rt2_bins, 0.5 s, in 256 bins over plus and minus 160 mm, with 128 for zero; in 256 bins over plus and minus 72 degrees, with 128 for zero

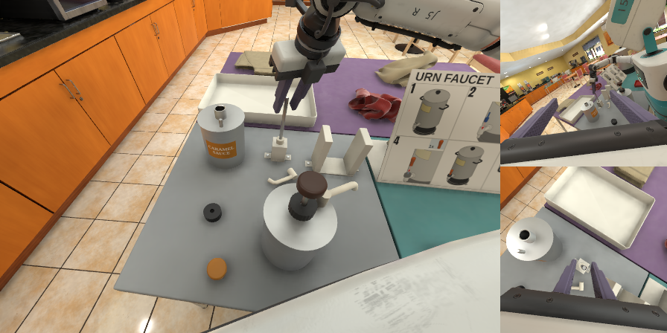R 539 -241 193, 36 0 -93, 0 -100 0, 36. L 317 361 467, 37 -92 -10, -89 -33 -31, 128. Base. Head -17 50. Camera 144 -23 475, 61 -19 -77, -30 -96 0

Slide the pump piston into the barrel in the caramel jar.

0 128 128 138 128 128 128 255 128 128 128 128 128 128 0 128 128 128 128 128
